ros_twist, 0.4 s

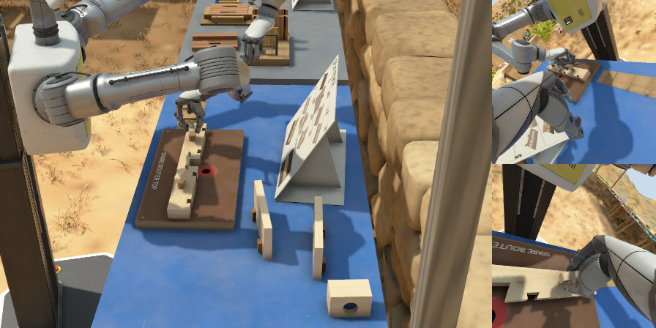R 423 24 877, -1 0 -100, -75 67 0, 21, tips 15 27 135, 25 59 135, 11 70 136, -11 46 60. L 663 241 973, 0 0 -100, 70 71 0, 19, tips 16 -25 122, 17 -76 124, 7 -47 80, -11 -44 71. Camera 227 -1806 1923, 16 82 -54, 98 -20 -1

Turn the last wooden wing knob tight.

right_twist: {linear: {x: 0.001, y: 0.001, z: 0.025}, angular: {x: 0.00, y: 0.00, z: 0.00}}
right_gripper: {position: 0.043}
right_thumb: {thumb_x: -0.003, thumb_y: -0.024, thumb_z: 0.000}
right_index: {index_x: 0.000, index_y: 0.049, index_z: 0.002}
right_middle: {middle_x: -0.008, middle_y: 0.029, middle_z: -0.002}
right_ring: {ring_x: 0.000, ring_y: -0.003, ring_z: 0.014}
left_twist: {linear: {x: 0.000, y: 0.001, z: 0.000}, angular: {x: 0.00, y: 0.00, z: 0.00}}
left_gripper: {position: 0.020}
left_thumb: {thumb_x: 0.000, thumb_y: 0.000, thumb_z: 0.000}
left_index: {index_x: 0.000, index_y: 0.000, index_z: 0.000}
left_middle: {middle_x: 0.000, middle_y: 0.000, middle_z: 0.000}
left_ring: {ring_x: 0.000, ring_y: 0.000, ring_z: 0.000}
